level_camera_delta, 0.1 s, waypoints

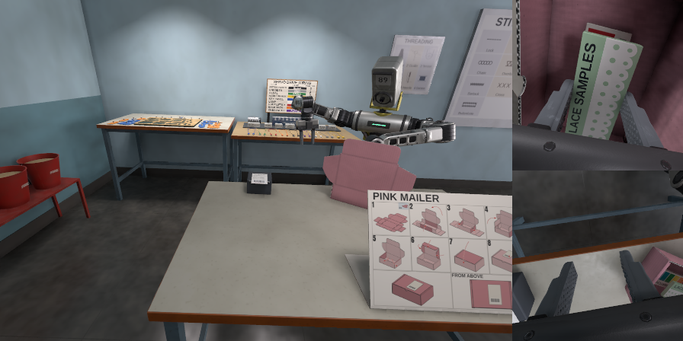R 292 328 1216, 11 99 -8, 99 -10 11, 50. L 528 464 977, 0 100 0, -53 0 -85, 53. Base. Camera 541, 1 39 92, 100 -4 0

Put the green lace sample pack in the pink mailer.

R500500499 L500521500500500500488 B500500499
